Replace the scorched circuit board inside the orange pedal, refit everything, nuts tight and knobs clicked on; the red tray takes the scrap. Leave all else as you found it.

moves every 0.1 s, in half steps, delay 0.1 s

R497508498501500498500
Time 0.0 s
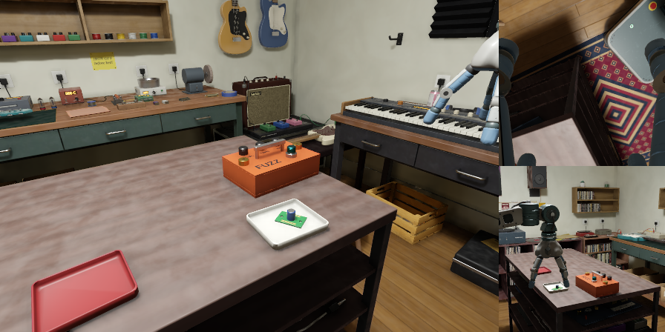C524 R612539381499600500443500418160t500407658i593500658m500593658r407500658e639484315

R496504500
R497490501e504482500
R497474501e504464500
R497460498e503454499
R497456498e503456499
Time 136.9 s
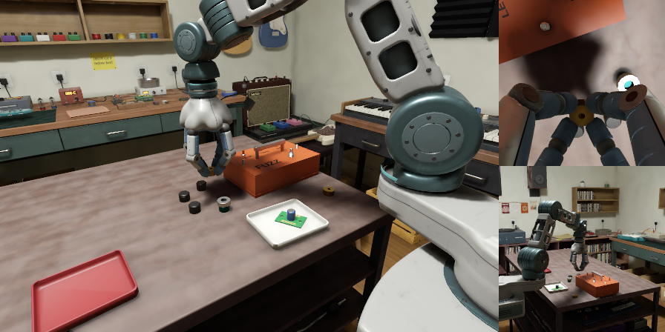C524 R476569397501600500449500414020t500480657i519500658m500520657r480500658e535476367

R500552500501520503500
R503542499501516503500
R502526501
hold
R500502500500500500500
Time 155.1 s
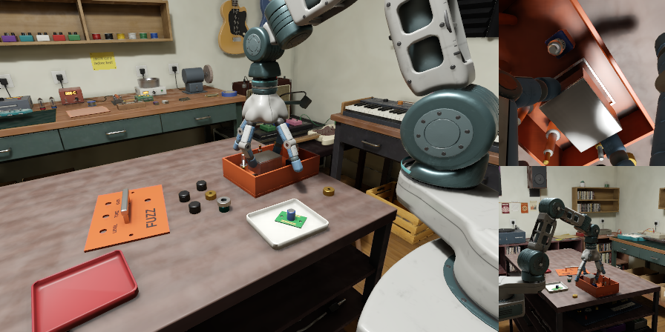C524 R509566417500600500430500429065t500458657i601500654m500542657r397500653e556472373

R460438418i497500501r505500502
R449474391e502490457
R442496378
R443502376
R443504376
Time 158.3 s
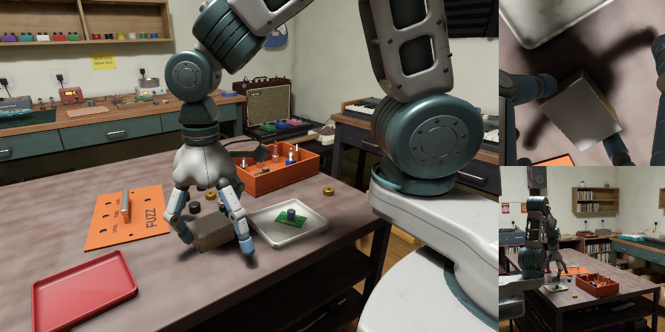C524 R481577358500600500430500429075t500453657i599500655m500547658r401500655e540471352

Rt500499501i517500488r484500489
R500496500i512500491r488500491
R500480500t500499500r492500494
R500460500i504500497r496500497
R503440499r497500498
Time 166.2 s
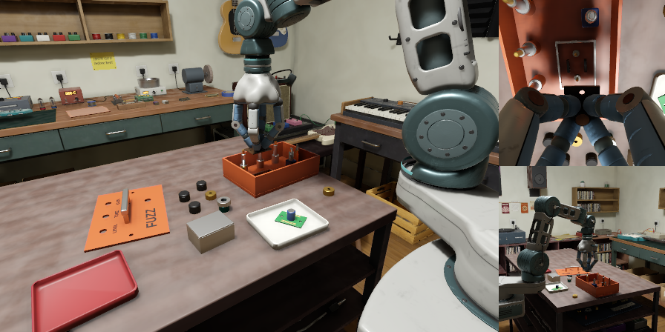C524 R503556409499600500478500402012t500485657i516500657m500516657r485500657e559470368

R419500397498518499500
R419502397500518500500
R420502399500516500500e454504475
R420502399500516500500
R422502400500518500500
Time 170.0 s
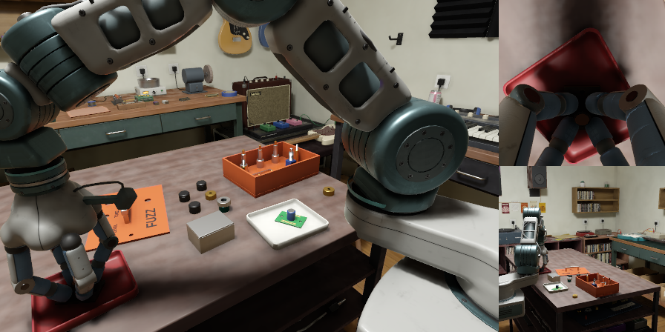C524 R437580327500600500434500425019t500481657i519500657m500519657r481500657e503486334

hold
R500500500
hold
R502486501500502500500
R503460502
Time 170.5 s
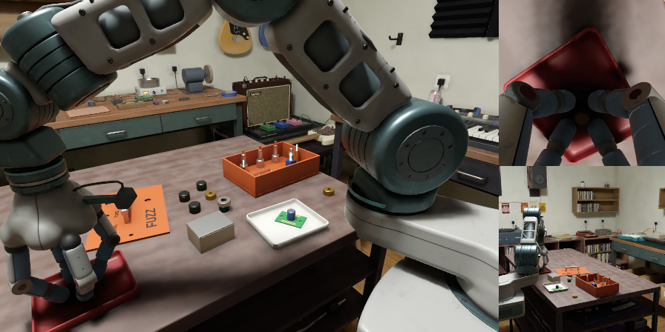C524 R437579327500600500434500425026t500477657i522500658m500522657r477500657e503486334

R522444513500504500500
R557444529500510500500
R586458546500516500500
R602478556500520500500
R607494559501522498500
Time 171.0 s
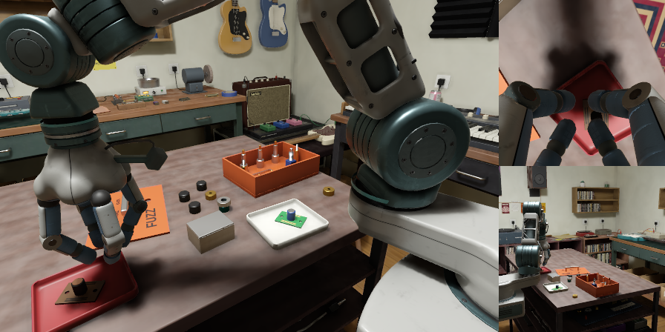C524 R450567334499600500428499431026t500477657i522500658m500523657r477500657e515477338

R610500558501522498500
R610500558499520497500
R610500558499520497500
R610500558499522497500
R610500558501522498500
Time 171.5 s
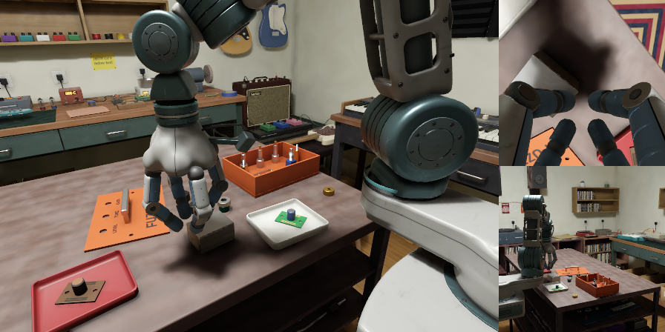C524 R478566349499600500416499446026t500477657i522500658m500523657r477500657e540469347

R610498558501520498500
R608498557498520499500e601494522
R608500557498520499500
R607500559499520497500
R592500550501518498500
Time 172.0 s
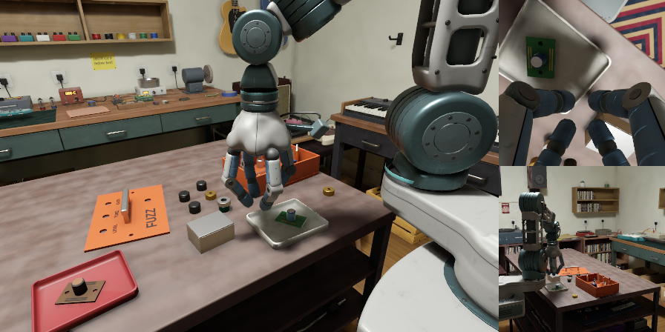C524 R507565364499600500407499463026t500477657i522500658m500523657r477500657e568466353

R567500535501514498500
R542502523501508498500
R517502510
hold
hold
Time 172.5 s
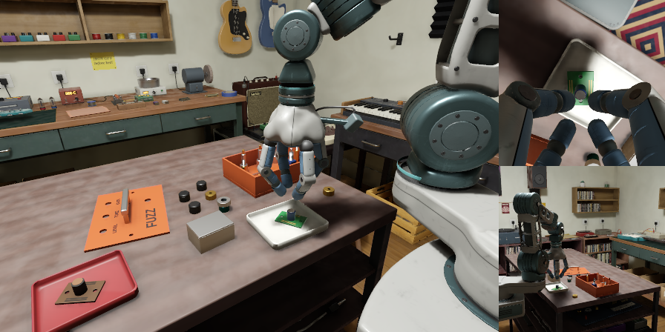C524 R520565371500600500404500471026t500477657i522500658m500523657r477500657e581467352

hold
hold
R499522502
R501542503e479498516
R501552503e473498521
R502550504e474500517
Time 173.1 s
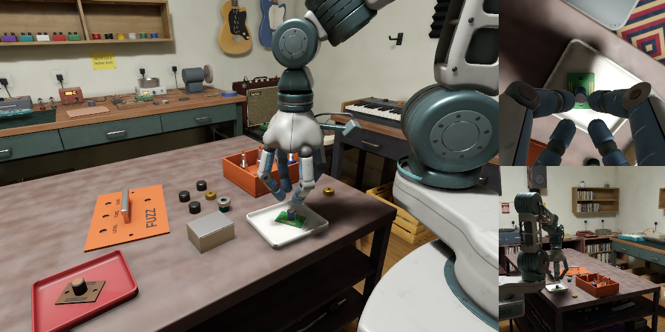C524 R520569371500600501404500471026t500477657i522500658m500523657r477500657e579466353

R502544501499500502500e476502514
R500536500e481504512
R500522500
hold
hold
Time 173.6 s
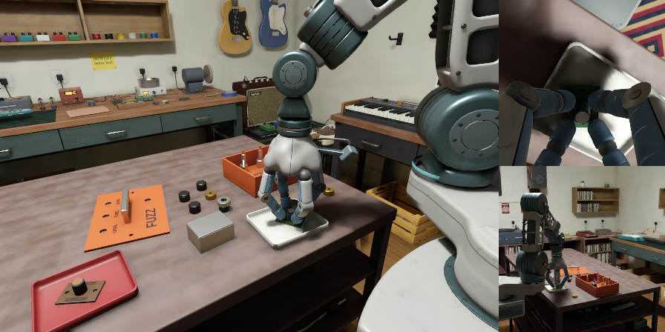C524 R520579371500600500404500471026t500477657i522500658m500523657r477500657e573467357

hold
hold
Rt500504500i495500500m500495500r505500500
hold
Rt500504500i495500500m500495500r505500500
Rt500504501i495500500m500495500r505500500
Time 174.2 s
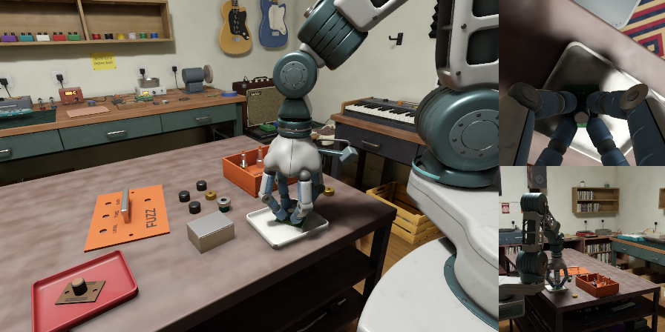C524 R520579371500600500404500471020t500480657i519500658m500519657r481500658e573467357

Rt500504501i495500500m500495500r505500500
Rt500505500i499500500m500499500r501500500
Rt500503498i494500497m500495497r506500497
Rt500506495i488500493m500488493r512500493
Rt500509494i483500491m500483491r517500491
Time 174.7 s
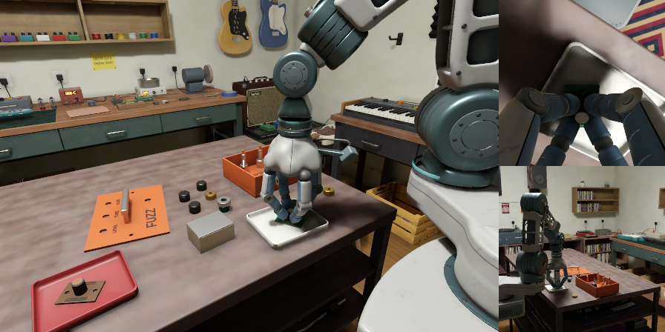C524 R520579371500600500404500471013t500484658i516500658m500516658r484500658e573467357

Rm500485492r515500491
Ri485500492r515500492
hold
hold
R500474500
R498444503500498500500
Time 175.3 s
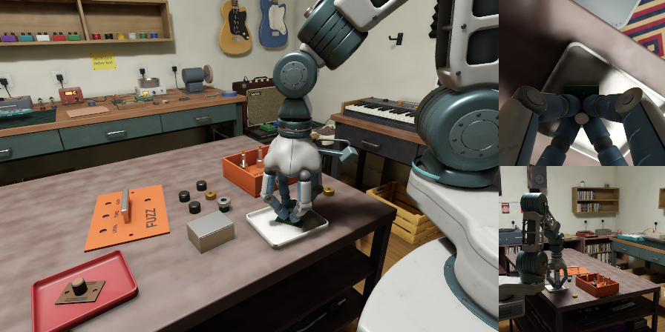C524 R520579371500600500404500471012t500484657i515500657m500515657r484500657e573467357

R497416517500488500500
R493404535500476500500
R485416565499456497500
R477442593499438497500
R472472614500426500500
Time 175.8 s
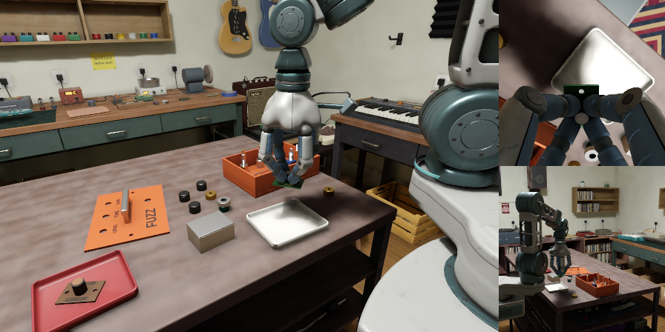C524 R519559378499600500411500454012t500484657i515500657m500515657r484500657e581466355

R473492621500420500500
R473502621502418501500
R472510618502420501500
R477532598502434501500
R484556570502454501500
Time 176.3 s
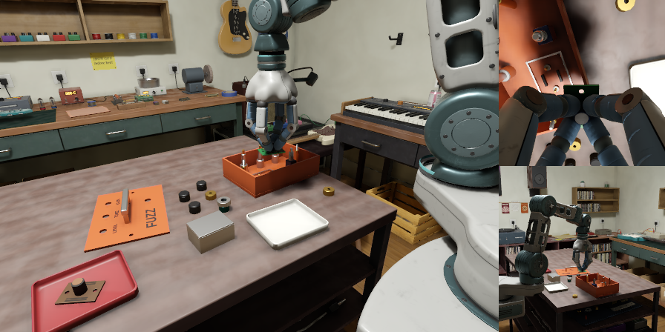C524 R511555408500600499461499408012t500484657i515500657m500515657r484500657e567470367

R492562537502476501500
R497556512
R501550503e496514511
R500544500
R500526500502500501500
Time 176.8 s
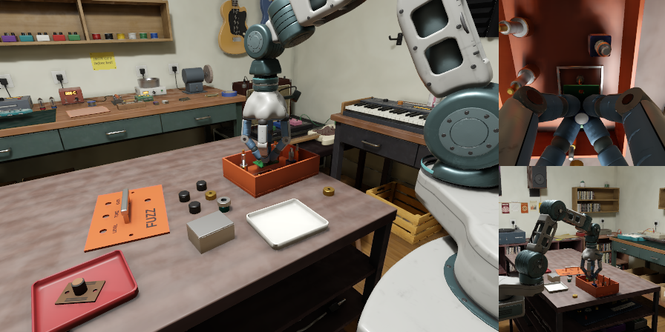C524 R510567417500600499482499402012t500484657i515500657m500515657r484500657e560475376

hold
R500502500
hold
hold
R500504500
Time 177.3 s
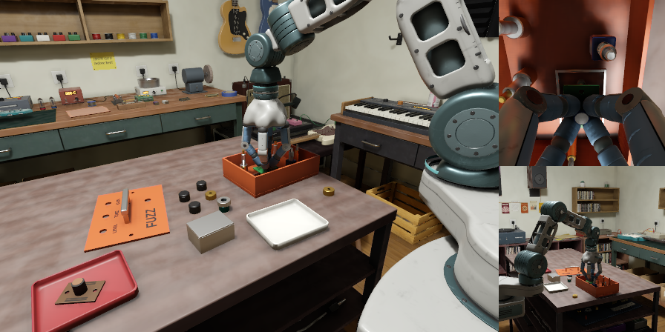C524 R509571418500600500482500402012t500484657i515500657m500515657r484500657e560476376

R500506500
R500508500
R500510500
R500512500
R500514500
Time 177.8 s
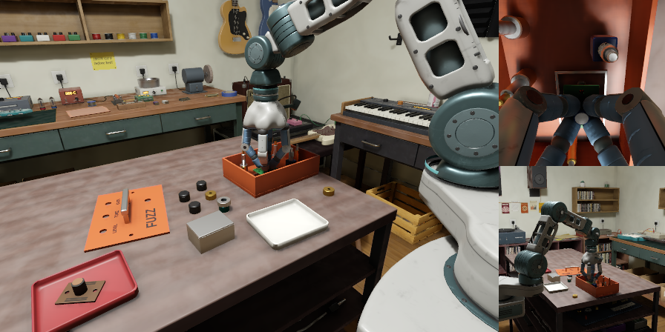C524 R509573418500600500482500402012t500484657i515500657m500515657r484500657e560476376

R500512500
R500512500
R502514501
R502516501
R502510501
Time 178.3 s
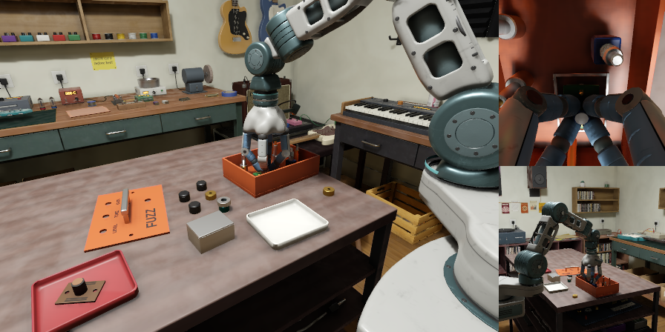C524 R509576418500600500482500402012t500484657i515500657m500515657r484500657e559477377

hold
Rt500508496i484501491
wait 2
Rt500504498i492500496m500493496r508500496
Rt500501500i501500500m500501500r501500500
R500502500t500498500i502500500m500502500r498500500
Rt500496500i504500500m500504500r496500500
Rt500495500i504500500r496500500
R500502500t500498500m500503500r497500500
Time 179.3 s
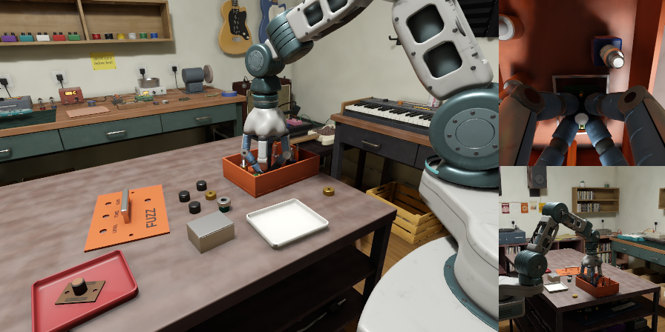C524 R509576418500600500482500402019t500481657i518500658m500519657r481500657e558477377

Rt500499500i503500500m500503500r498500500
Rt500499500r498500500
Ri502500500
R500500500
R500490500t500499501
R500472500
R500450500
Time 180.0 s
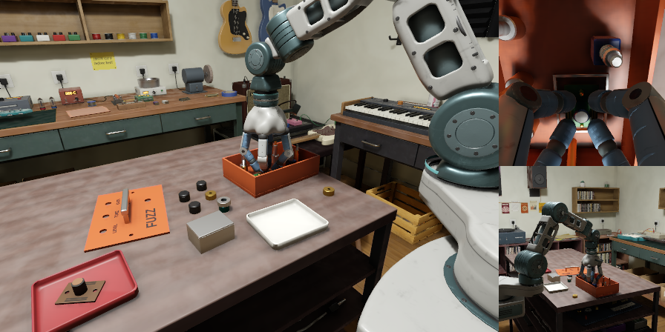C524 R510575418500600500482500402025t500478657i523500658m500522657r478500658e559477377

R500432500
R500434500
R498448499
R500470500
R500488500
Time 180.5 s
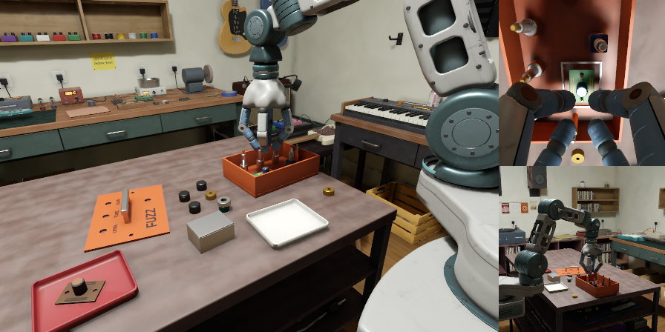C524 R509559418499600500482500402025t500477658i523500658m500522657r478500658e562474374

hold
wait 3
Rt500496501i505500502m500504502r495500502
Rt500479505i527500506m500521506r473500507
Rt500455506i557500504m500546506r443500504
Rt500445500i578500490m500559500r421500489
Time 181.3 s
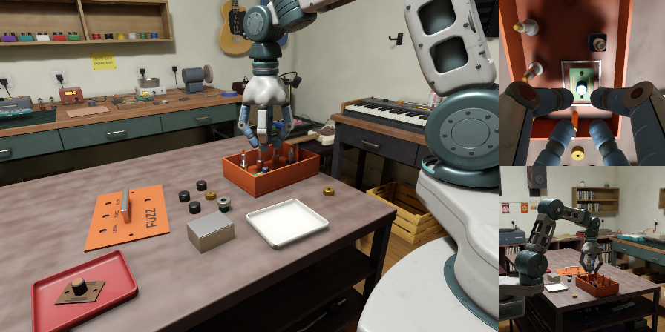C524 R509559418500600500482500402031t500475659i526500659m500524658r475500659e562473373

Rt500453494i572500477m500551494r433500481
Rt500472493i541500482r459500482
Ri517500489
Ri512500490r486500489
Rt500499500r489500491
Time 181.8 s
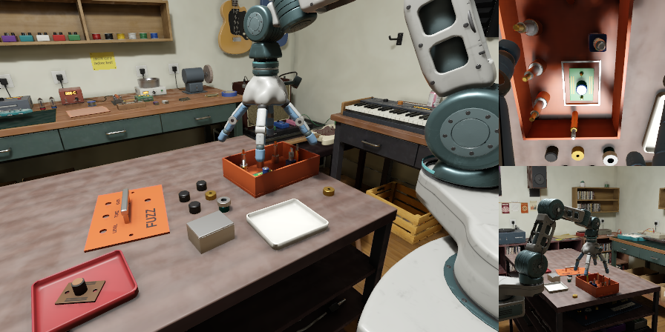C524 R509559418500600500482500402160t500408658i614500647m500590658r388500648e562473373

R497494494500502500500t500512500m500488500
R491480481500506500500
R477478452500512500500t500511500m500489500
R462488422501522498500t500511500m500490500
R452498400501528498500t500512500m500489500
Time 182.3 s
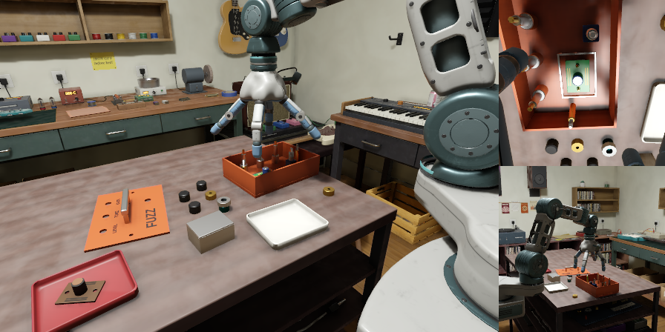C524 R508556415500600500479500402145t500418658i623500638m500582658r376500638e563472371

R448502392500530500500t500511500m500489500
R449502391500530500500t500511500m500490500
R450502392498530499500t500511500m500489500
R449502391498532499500t500511500m500489500
R450502392497532501500t500511500m500489500
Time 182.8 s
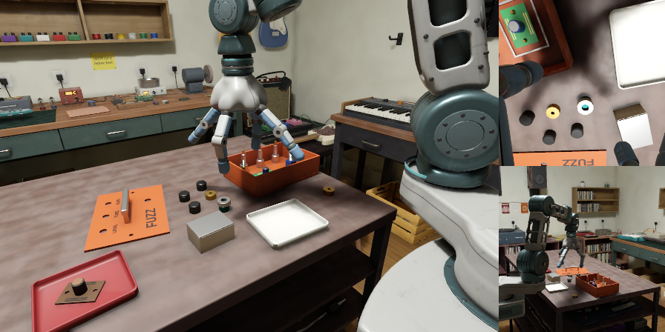C524 R494555386500600501452501412109t500437658i624500638m500566658r376500638e559469361

R450508396499530502500t500505500m500489500
R453520403500528500500t500505500m500495500
R463534425498522499500m500495500
R482544459t500507499i499500501m500491499r501500501
R495538488t500501499i501500500m500498499
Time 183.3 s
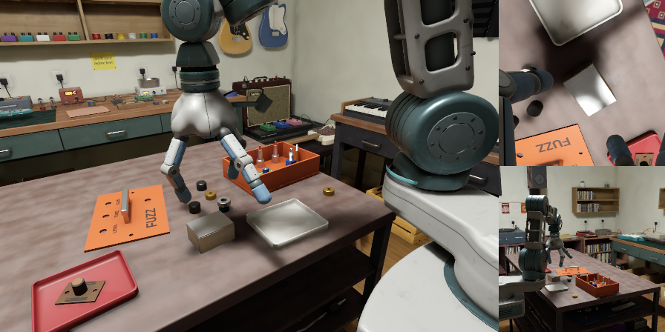C524 R482558360501600501431501428086t500448658i624500638m500553658r376500638e549469354

R500520500499500502500t500499500
hold
R502502501m500501500r500500499
hold
R500506500r499500499
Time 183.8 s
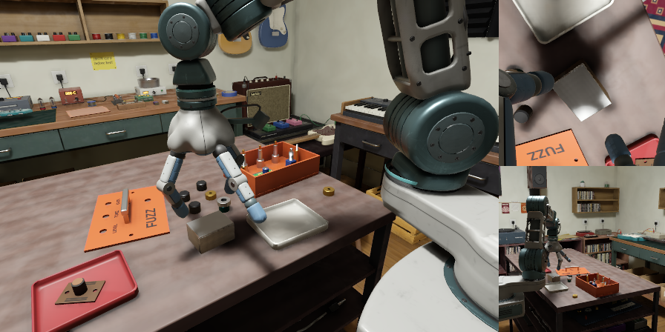C524 R481563358500600500430500429083t500449658i624500638m500551657r377500639e547470354

R500522500
R500540500
R500550500
R500550500e485514505
R500544500
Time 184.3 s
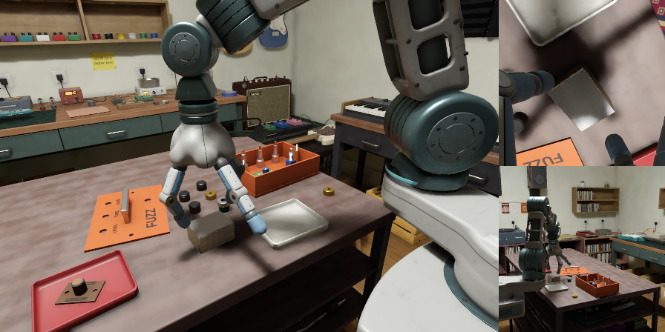C524 R481570358500600500430500428083t500449658i624500638m500551657r375500638e544471354

R502536501
R500524500
R500510500
hold
hold
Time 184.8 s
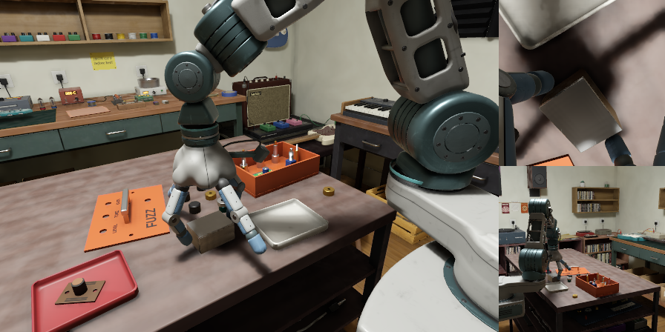C524 R481577358500600500430500428083t500449658i624500638m500551657r376500638e541474355

hold
Rt500505500m500495500
hold
Rt500505500
Rt500505500m500495500
Rt500505500
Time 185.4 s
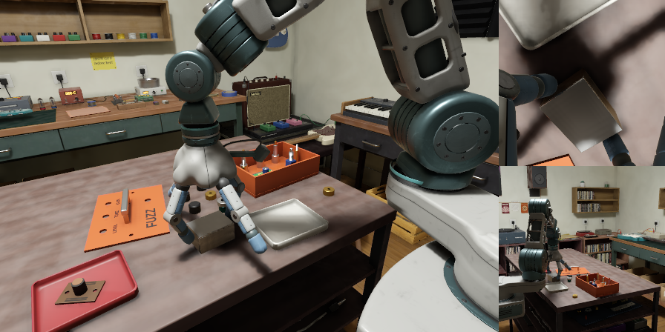C524 R481577359500600500430500428074t500454658i624500638m500547657r376500638e542474355

Rt500505500m500495500
Rt500504499i499500501m500494499r501500501
Rt500512496i497500503m500480494r506500505
Rt500520492i493500506m500468488r507500506
Rt500522492i493500506m500465486r507500506
Ri493500505m500465486r507500505
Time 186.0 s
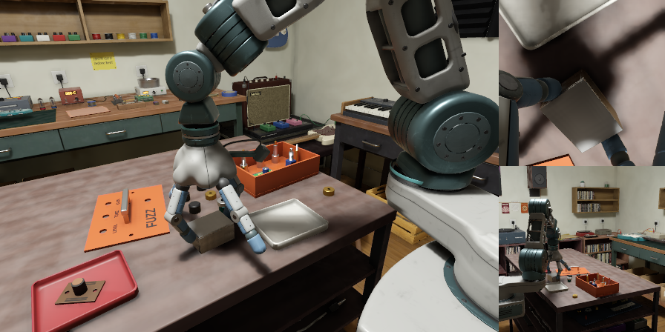C524 R481577359500600500430500428066t500459657i621500640m500544657r380500641e542474355

Ri493500505r507500505
Ri493500505r507500505
Ri493500505r507500505
Ri493500505r507500505
Rt500519495i506500495r493500495
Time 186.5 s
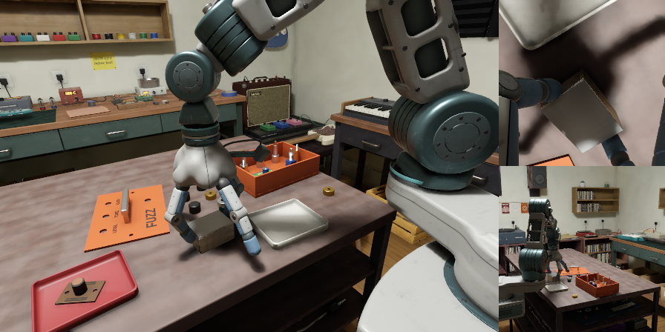C524 R481577359500600500430500428065t500459656i611500649m500544657r390500649e542474355

Ri508500494
Ri508500494r492500494
Ri509500492r493500494
Rt500521494i509500493r493500494
Ri508500493r492500493
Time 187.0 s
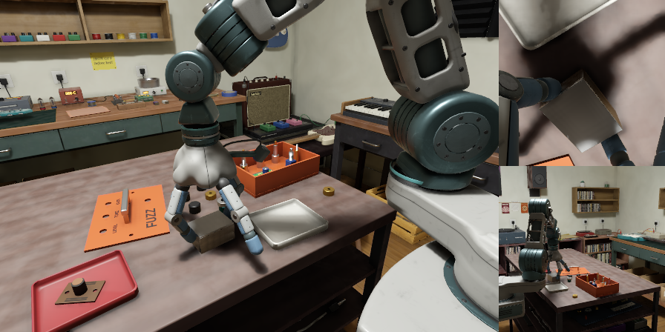C524 R481577359500600500430500428065t500458657i617500643m500543657r383500644e542474355

Rr494500494
hold
hold
hold
R500474500
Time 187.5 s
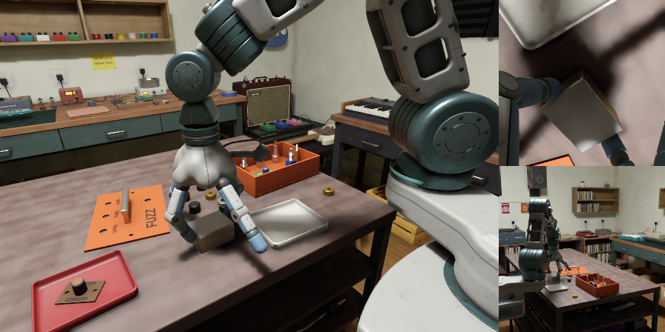C524 R481577359500600500430500428065t500459657i626500636m500543657r377500638e542474355

R502444504
R509416519
R519408539
R531424569
R543452593
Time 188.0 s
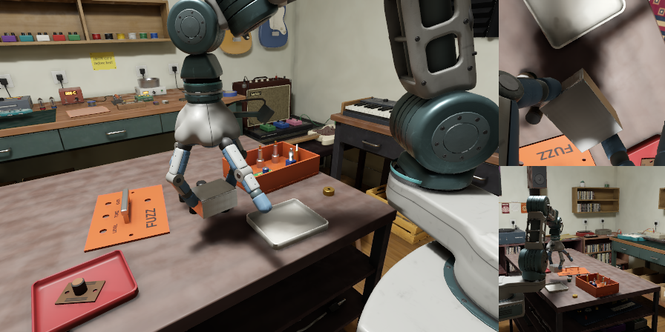C524 R484559364500600500430500428065t500459657i626500636m500543657r377500638e550470355

R551478607
R550494611
R552502612
R552504612
R553502610
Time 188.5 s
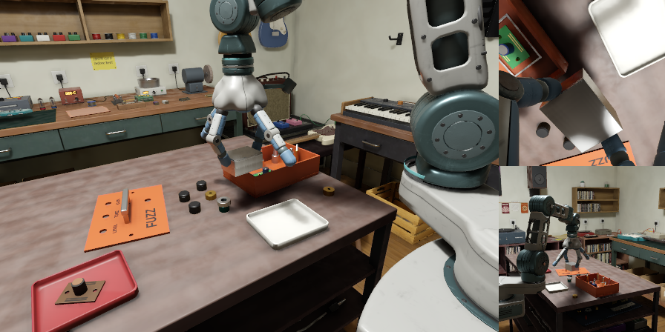C524 R497555392500600499430500428065t500459657i626500636m500543657r377500638e559470362

R551502609
R546510599502502501500
R538520581
R522534545
R507544516
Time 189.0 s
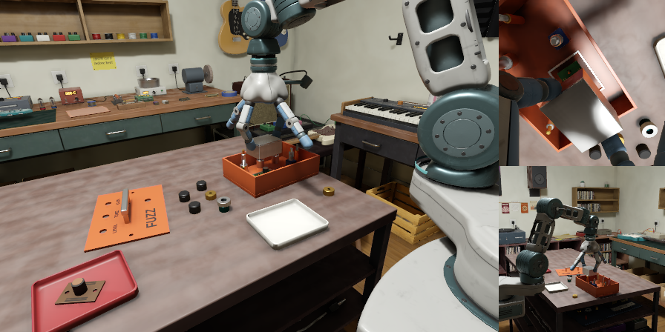C524 R509557417500600499430499429065t500459657i626500636m500543657r377500638e562472372

R500546500
R499540497
R501526498
hold
hold
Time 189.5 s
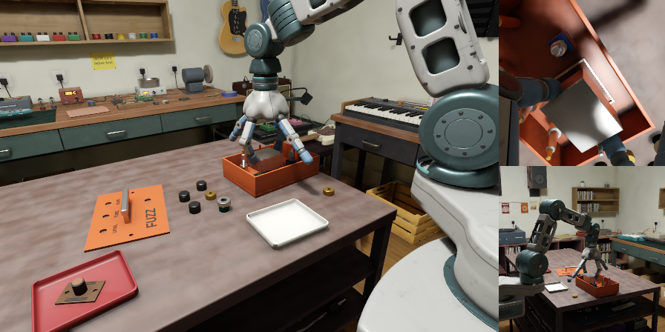C524 R509567418500600500430500429065t500459657i626500636m500543657r377500638e560474374

hold
R497502501500502500500
R499504502500504500500
R500508500
R500510500500502500500
R500512500
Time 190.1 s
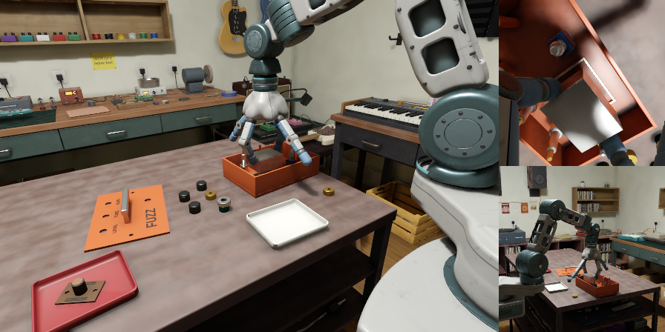C524 R509567418500600500428500430065t500459657i626500636m500543657r377500638e560474374

R500514500
R503514499
R501512498
R500512500
R500514500
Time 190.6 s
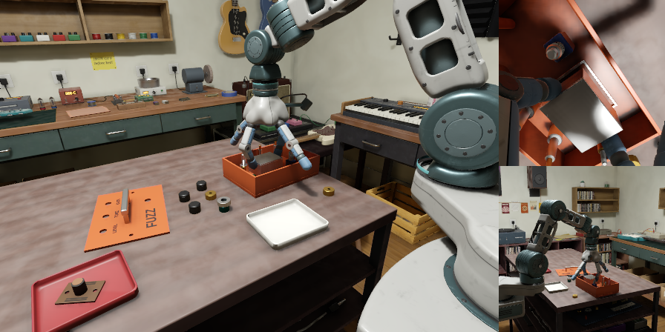C524 R509570418500600500428500430065t500459657i626500636m500543657r377500638e559475375

R500514500
R500512500
R500512500
R500512500
R500512500
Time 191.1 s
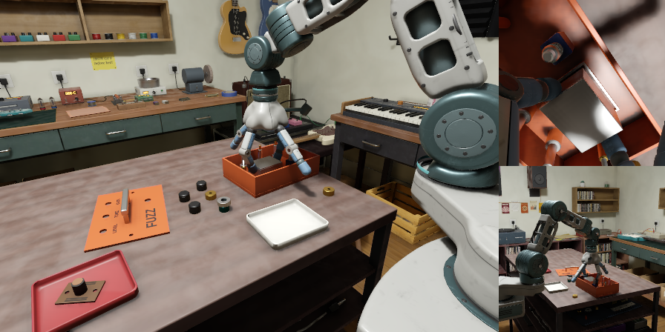C524 R509573418500600500428500430065t500459657i626500636m500543657r377500638e558475376

R500512500
R500512500
hold
hold
hold
